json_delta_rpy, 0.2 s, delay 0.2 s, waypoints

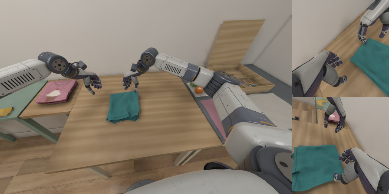R 592 -85 85, -18 10 -98, 74 67 -6, 52, tips 15 16 124, 21 82 126, 4 85 125, -12 81 121, -27 83 109. L 630 106 103, -19 -11 -98, -86 50 11, 43, tips 15 -18 124, 21 -76 125, 4 -76 125, -13 -76 122, -28 -78 109. Base. Head -18 46. Camera 126 -25 494, 66 -21 -72, -31 -95 0

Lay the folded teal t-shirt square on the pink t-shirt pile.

{"right": {"position": {"x": 13.0, "y": -14.5, "z": 1.0}, "rotation": {"roll": -1.4, "pitch": 2.6, "yaw": -15.3}, "grip": 0.50, "thumb": {"thumb_x": 0.0, "thumb_y": 0.6, "thumb_z": 0.0}, "index": {"index_x": 0.0, "index_y": -3.0, "index_z": 0.0}, "middle": {"middle_x": 0.0, "middle_y": -3.3, "middle_z": 0.0}, "ring": {"ring_x": 0.0, "ring_y": -3.5, "ring_z": 0.0}, "little": {"little_x": 0.0, "little_y": -3.2, "little_z": 0.1}}, "left": {"position": {"x": 7.7, "y": -35.4, "z": -8.2}, "rotation": {"roll": -0.5, "pitch": -1.6, "yaw": 0.1}, "grip": 0.42, "thumb": {"thumb_x": 0.0, "thumb_y": -1.0, "thumb_z": 0.0}, "index": {"index_x": 0.2, "index_y": 1.4, "index_z": 0.0}, "middle": {"middle_x": 0.0, "middle_y": 1.0, "middle_z": 0.0}, "ring": {"ring_x": 0.0, "ring_y": 1.2, "ring_z": 0.0}, "little": {"little_x": 0.1, "little_y": -0.5, "little_z": 0.0}}, "base": {"forward": 0.1, "left": 0.0, "turn_left": 0.0}, "head": {"pan": 0.2, "tilt": 0.0}}
